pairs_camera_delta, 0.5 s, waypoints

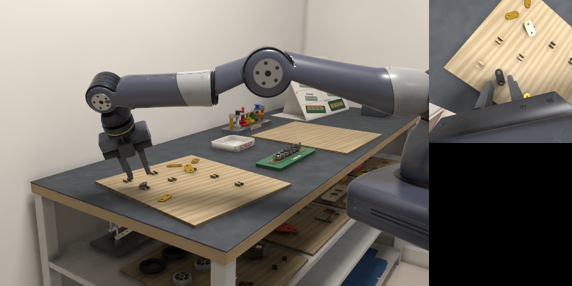R -183 68 1033, 20 78 60, 96 -29 5, 32. Base. Camera 381, 1 -97 -25

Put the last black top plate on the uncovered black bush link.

position x=+4 y=+22 z=+22 rotation rx=+2.5 ry=-0.5 rz=-1.0 | base forward=+0 left=+0 turn_left=+0.0
